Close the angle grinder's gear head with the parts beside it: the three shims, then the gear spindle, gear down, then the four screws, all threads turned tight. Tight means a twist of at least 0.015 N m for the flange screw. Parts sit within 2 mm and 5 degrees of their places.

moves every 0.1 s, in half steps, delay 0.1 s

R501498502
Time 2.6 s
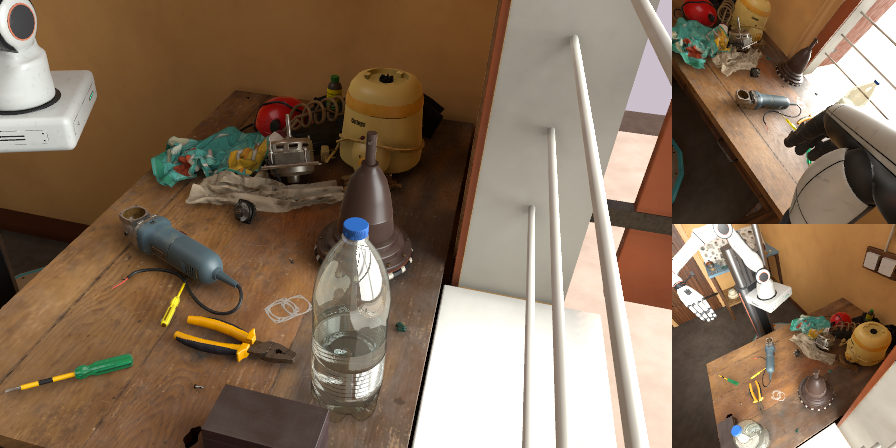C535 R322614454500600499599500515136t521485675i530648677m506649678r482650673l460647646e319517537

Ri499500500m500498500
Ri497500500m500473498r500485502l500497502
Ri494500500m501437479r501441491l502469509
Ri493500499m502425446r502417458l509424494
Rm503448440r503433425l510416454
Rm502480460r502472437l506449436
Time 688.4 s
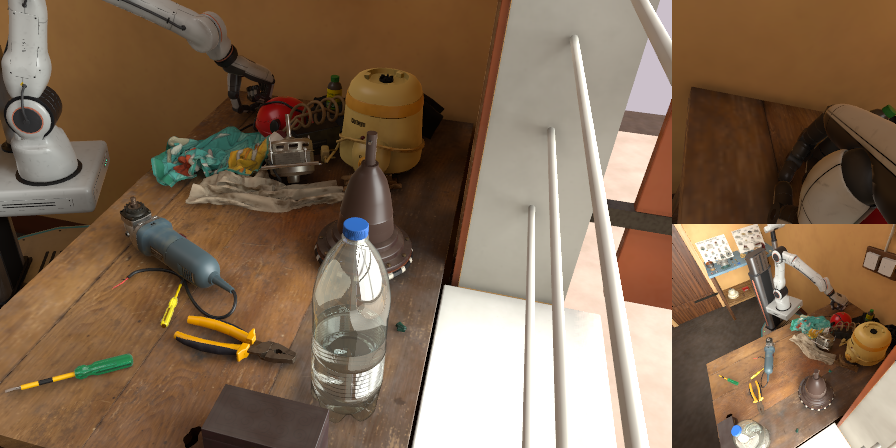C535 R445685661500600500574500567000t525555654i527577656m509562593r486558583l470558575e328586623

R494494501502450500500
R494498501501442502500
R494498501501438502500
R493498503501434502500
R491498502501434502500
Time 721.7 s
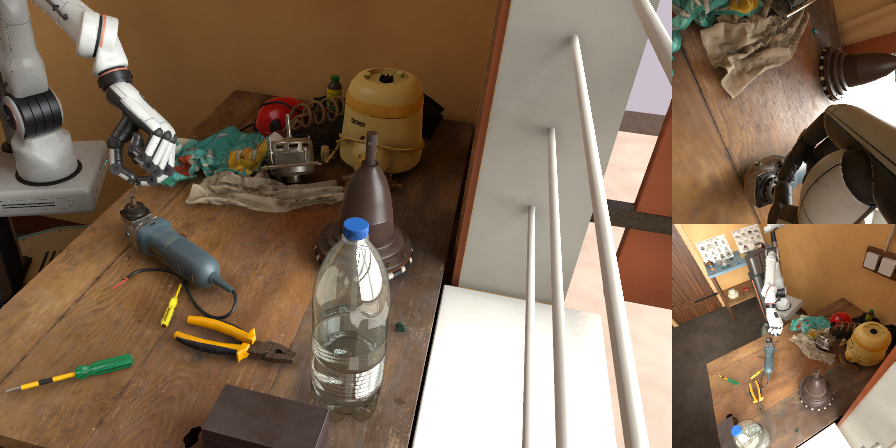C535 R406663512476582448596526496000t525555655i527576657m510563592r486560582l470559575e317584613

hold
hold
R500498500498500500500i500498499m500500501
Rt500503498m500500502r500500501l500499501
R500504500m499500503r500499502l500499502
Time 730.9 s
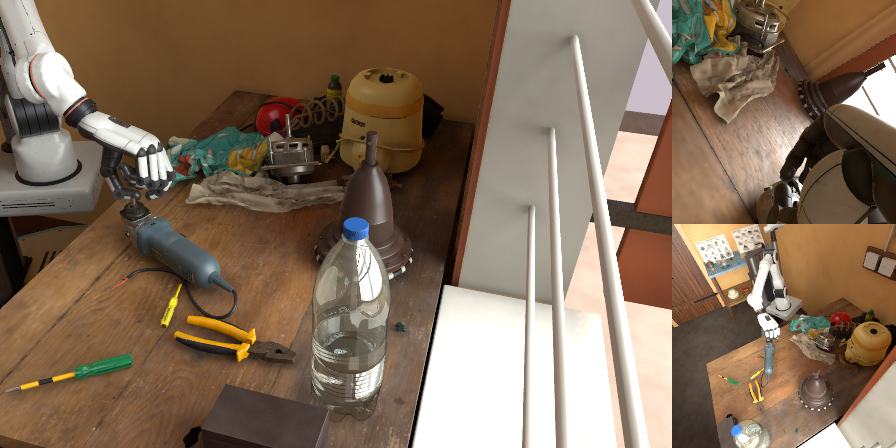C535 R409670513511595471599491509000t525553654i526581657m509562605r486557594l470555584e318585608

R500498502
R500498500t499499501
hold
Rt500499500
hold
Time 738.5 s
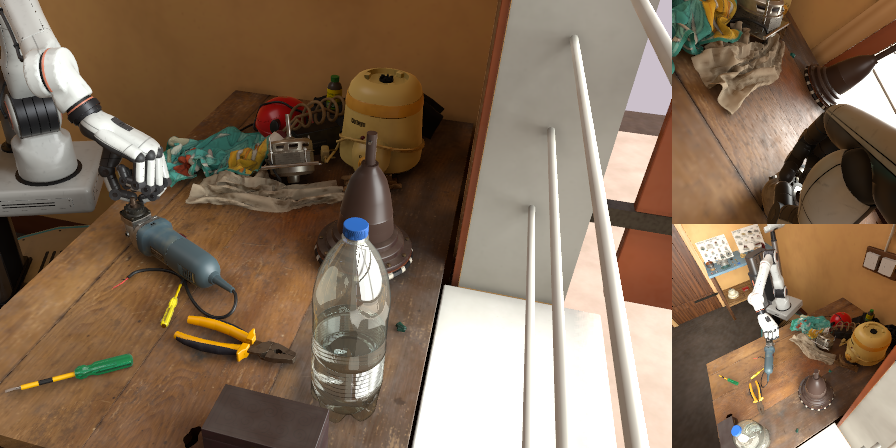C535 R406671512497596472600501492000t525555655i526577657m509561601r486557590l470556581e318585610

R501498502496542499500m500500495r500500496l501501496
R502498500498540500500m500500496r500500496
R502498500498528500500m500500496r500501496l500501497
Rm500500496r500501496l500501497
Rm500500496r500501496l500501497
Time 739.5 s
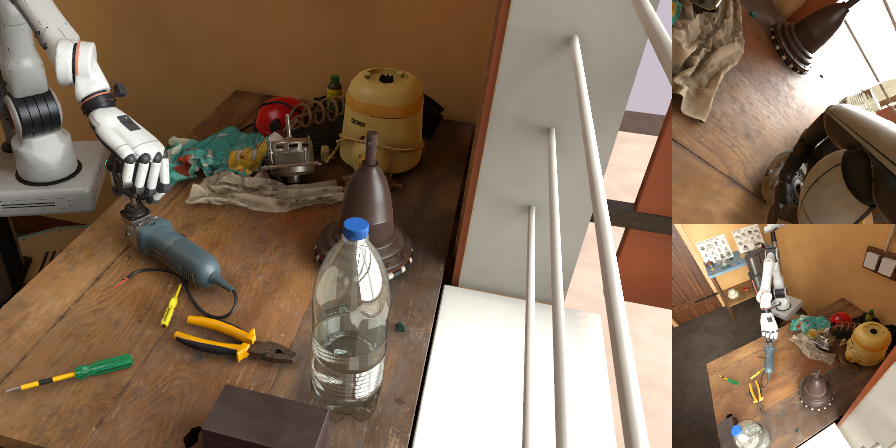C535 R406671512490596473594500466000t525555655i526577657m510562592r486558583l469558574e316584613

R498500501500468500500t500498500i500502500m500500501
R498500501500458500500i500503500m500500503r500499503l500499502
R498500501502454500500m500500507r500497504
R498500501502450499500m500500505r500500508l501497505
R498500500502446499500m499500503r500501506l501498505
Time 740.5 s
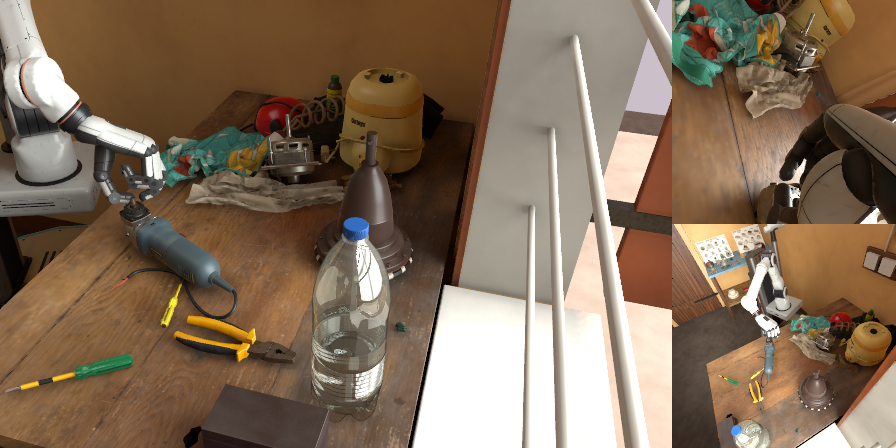C535 R407671512513595473591500541000t525553655i526581657m509561602r486557594l469555584e322587599

Rm500501503
hold
Rt500504500i500496500
R500500502500502500500t500505500i500495500m500500501
R500500502500512500500t500505500i500495500
R501498502500536502500t500500499i500499499
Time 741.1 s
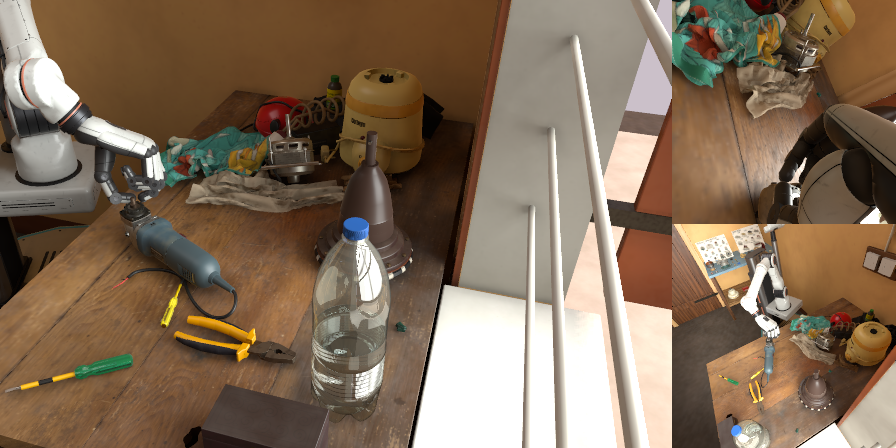C535 R407671512512596473592500539000t525556655i526578657m509562605r486557594l469555584e322587600

R501498502500554502500t500502497i500497497m500500498r500501498l501501499
R501500502498558500500t501505496i501495496m500499495r500500496l501501496
R501498502496558499500r500500496
R501498502496552499500m500500495r500500496l501501496
R501498502498544500500m500500495r500500496l501501497
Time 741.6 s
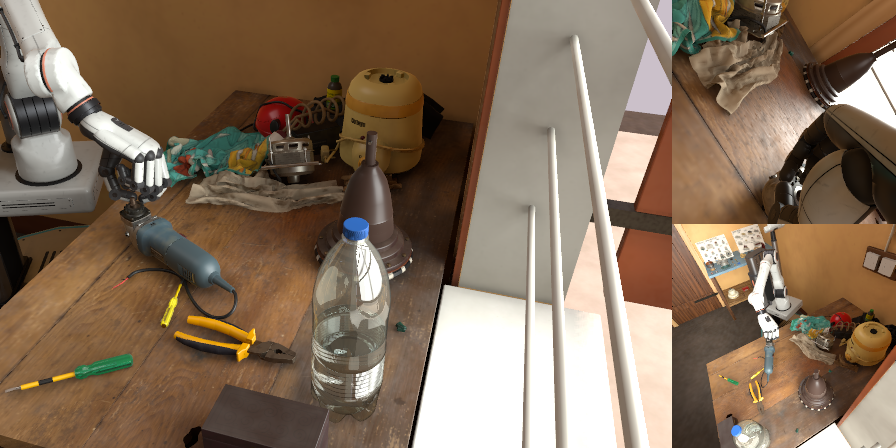C535 R406671512497596472600501491000t524556654i526578656m509561601r486557590l470556580e317585611

R501498502498540500500m500500496r500501496l501501497
R501496502496534499500m500500496r500501496l500501497
Rm500500496r500501496l500501497
R500496502498504501500m500500496r500501496l500501497
Rt501505498i501496498m500501496r500501496l500501497
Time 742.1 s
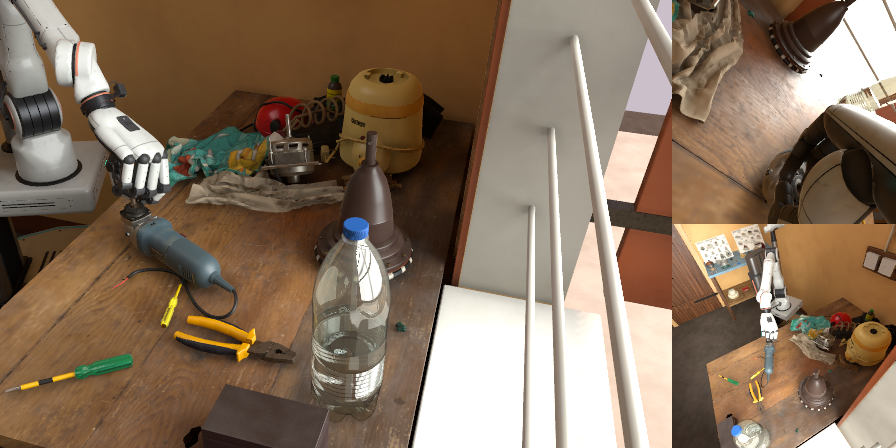C535 R406671512490596473593500464000t524556654i526578656m509561593r486558583l470558575e316584613

Rt501503499i501497499r500502497
Rt500502499i500498499m500502500r499502500l500500501
Rm500501502r499501502l501499502
R500498500i500498499m500500502r500500502
R500498500500498500500t500501500i500499500m500499500r500500499l500500499
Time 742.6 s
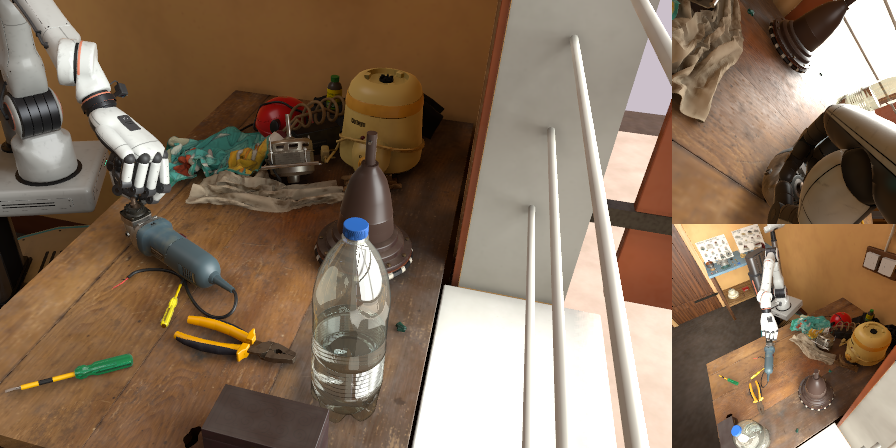C535 R406671512489596473593500464000t524556654i526578657m509563592r485560582l469558574e316584613

R500498500500494500500t500499500i500501500m500499498
R498500501500482500500i500502500r500500498
R498500501500468500500t500498500m500500499
R498500501502460499500i500502500m500500506r500498503l501498503
R498500501502454499500i500501500m500499509r500498506l501498505
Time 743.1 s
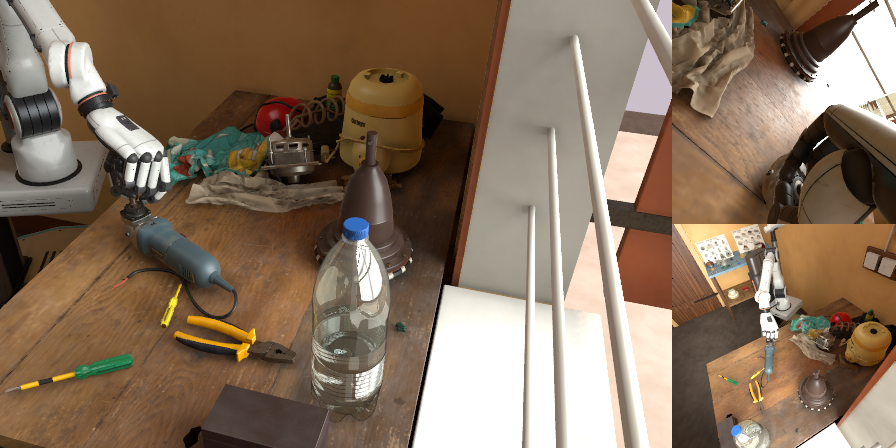C535 R406671512494595471598501481000t524554655i526579657m509562590r486560581l469558573e317584611

R498500501502448499500m500499510
R498500500502442499500m499500507l501497504
R498500500502438499500m499501505r500500503l501498504
R498500500502442500500
R498500500504466501500m500501503r500500503l501500502
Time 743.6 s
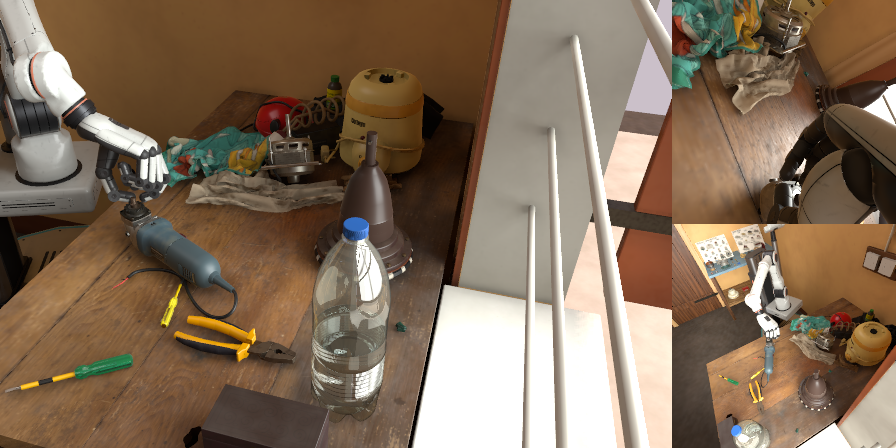C535 R407671512510595471594500533000t524554655i526580657m509561603r486557588l470554581e321587601

Rr500500503l501500502
R498500500502500500500r500500503
Rr500500503l500501502
R500500502
Rl500501501
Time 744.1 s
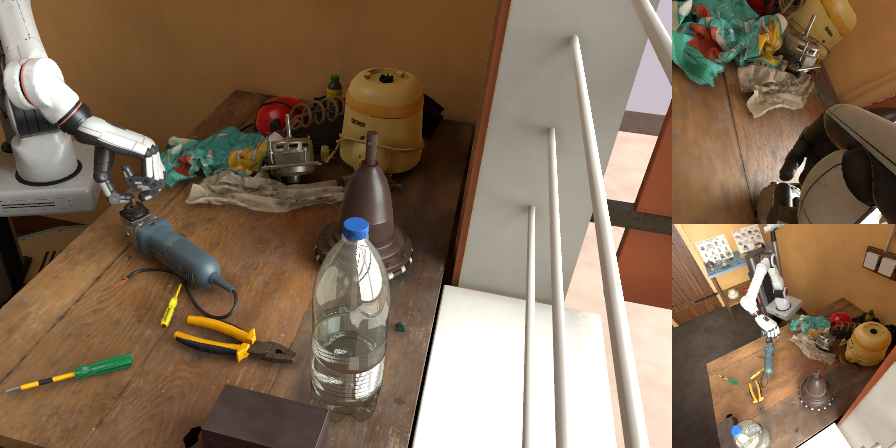C535 R407671512512596473591500542000t525554655i526581657m509562605r486557593l470555584e322587599

hold
R500500502
hold
R500500502
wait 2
R500498502
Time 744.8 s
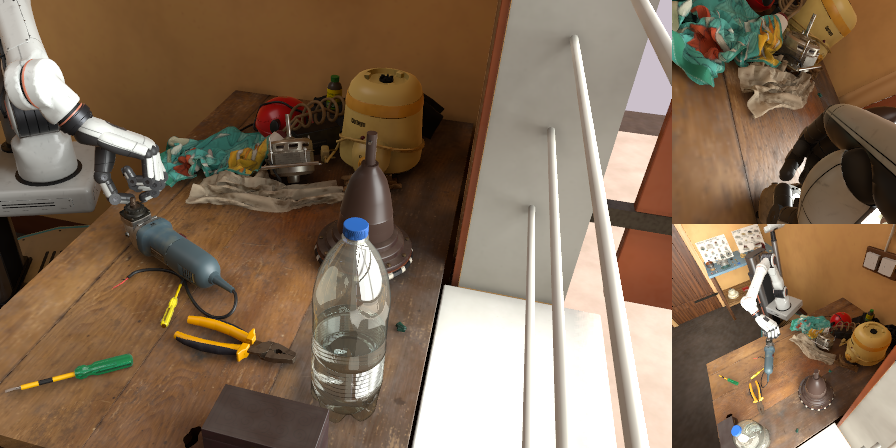C535 R407671512512596473591500542000t525554655i526580657m509562605r486557593l470555584e322587599

Rt500501500i500499500
Rt500505500i500495500
R500498502500504500500
R501498502500524500500t500499500i501495500
R501498502500548500500t500501498i500498498
R501498502498558500500t501504497i501497497m500500496r500500497l500501497
R501498502498558500500t501507497i500496497r500500496l501501496
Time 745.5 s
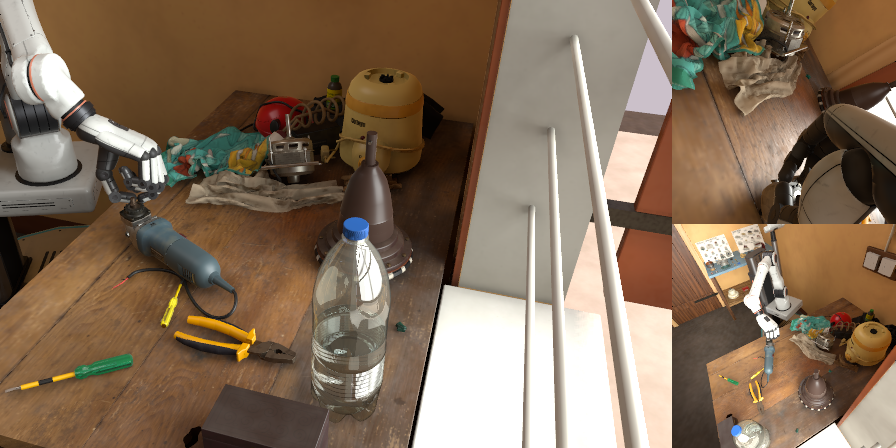C535 R406672512503596472599500513000t524556654i527576656m509562604r486558593l470556584e319585606

R501496502498554501500m500500495r500500496
R501496502496548501500t501505498m500500495r500500496l501501496
R502496500496542499500t501504498i501497498r500500496
R502496500496540499500t501503499m500500496r500501496l500501497
R502496500496528499500i500498499m500500496r500501497l500501497
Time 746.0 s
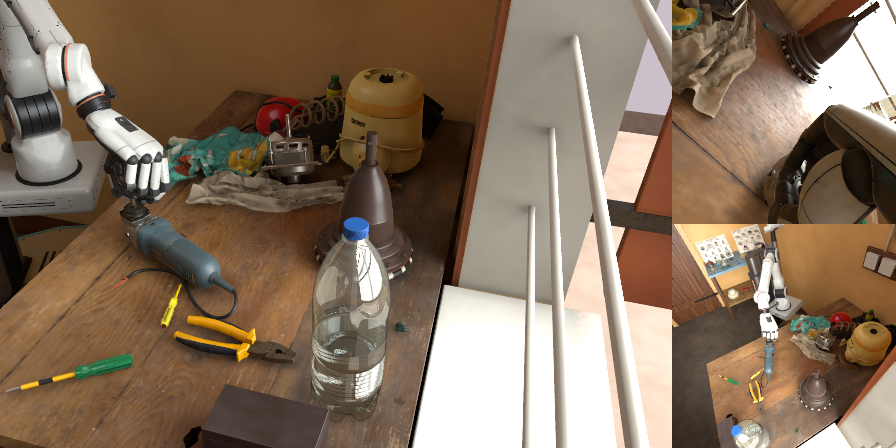C535 R406672512490596474595501468000t525557654i527577656m509562597r486558586l470557577e316584613

hold
hold
Ri501497499r499501500l500500501
Rm500500501
R500496500500498500500t500501499i500499499l501500500
R500496500500496500500t499500500i500501500m500500499r501499500l500500499
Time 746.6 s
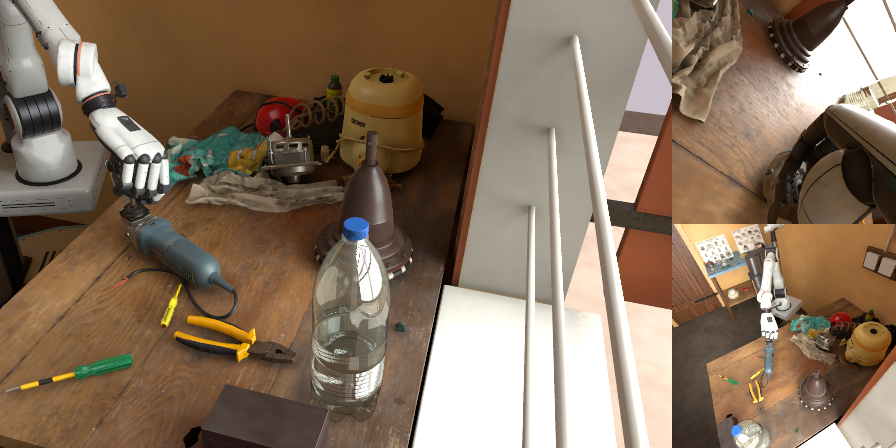C535 R406671512489596473593500464000t525556655i527576657m509562594r486559584l469558576e316584613

R500498500500486500500t500499500m500500499
R500498502500470500500t500498500i500503500
R498498501502460500500
R496498501502456500500i499502500
R498500501502452499500i499501500m500500503r500500502l501500502
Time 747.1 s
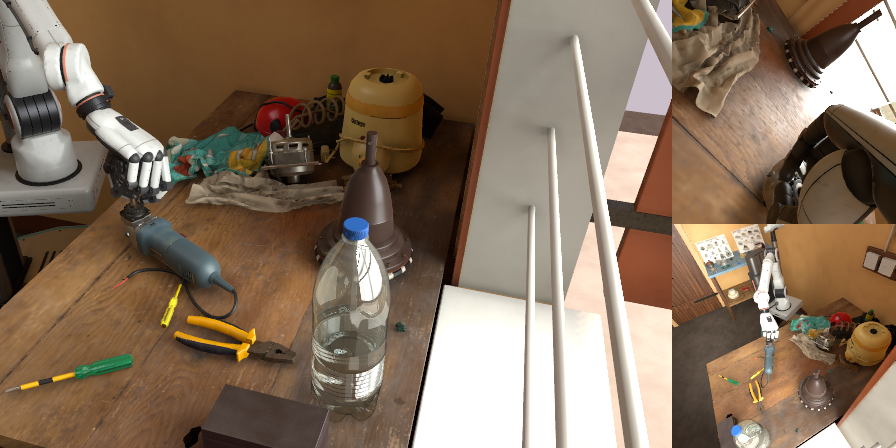C535 R406671512496596471599501487000t525554655i527579657m509562594r487558584l469558575e317585611

R498502501502448499500r499499506l500499502
R498500500502440499500t499499500m500500503r499499506l500499502
R498500500502436500500m500500503r499500506l500499502
R498500500504454501500m500500503r500500503l500500502
R498502501504482499500m500500503r500500503l501500502
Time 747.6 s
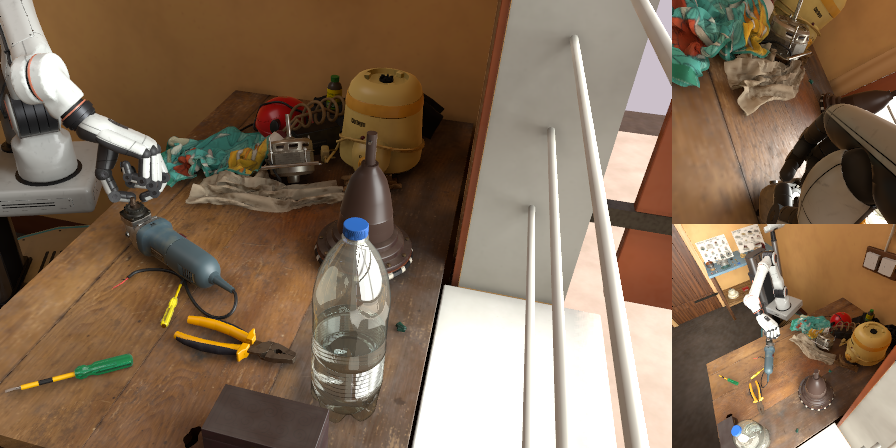C535 R407671512511595471592501539000t524554655i526580657m509562598r486557592l469557579e322587599

Rm499500503l501500502
Rm499500503l501500502
Rt500501500i500498500m500500505l501499504
Rt500505500i501495500
R500498502500504502500i501494500
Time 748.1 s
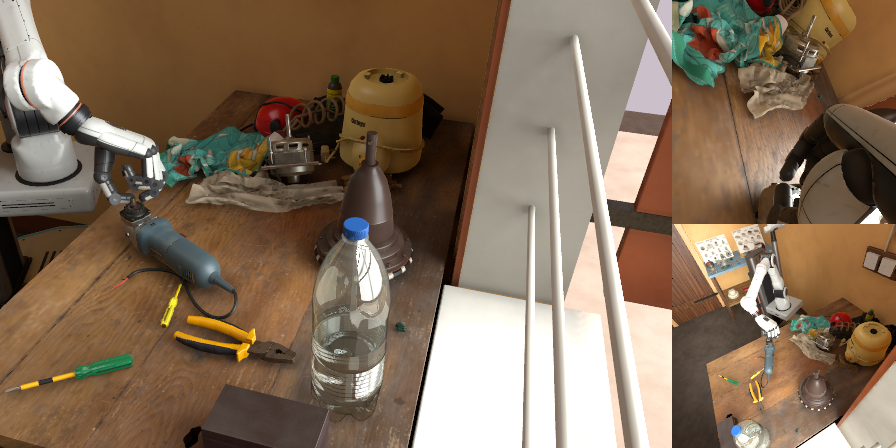C535 R407671512513596474591500542000t524554654i526579657m509561603r486557594l470556583e322587599

R501498502500526502500t500499500i500499499
R504500501500552500500t500501498i500498497r500500499
R501498502498562500500t500503498i500497498m500500496r500500496l500500497
R501498502498560500500l500500496
R501498502498552500500m500500495r500500496
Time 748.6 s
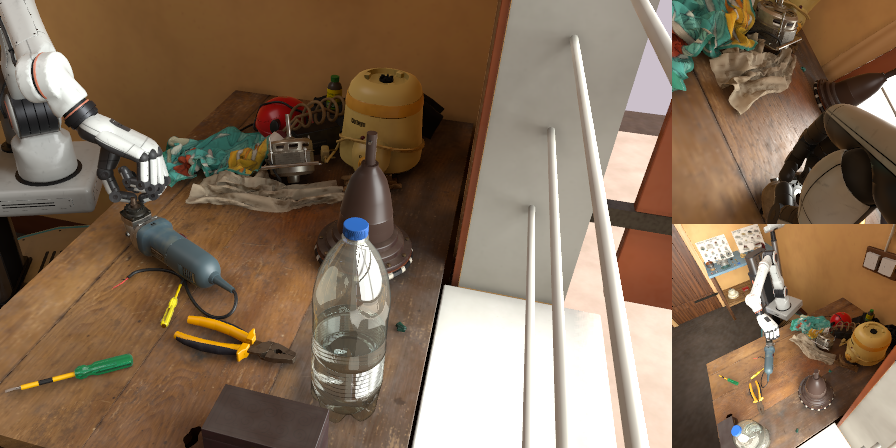C535 R406671512501596472600501506000t524555654i526577657m509562603r486557591l470556582e318585608

R501498502496548499500t501505498i501496498m500500495r500500496l501501496
R501498502496542501500t501504498r500500496
R502496500498540501500m500501496r500501497l500501497
R502496500498526500500
R501496502496510499500r500502499
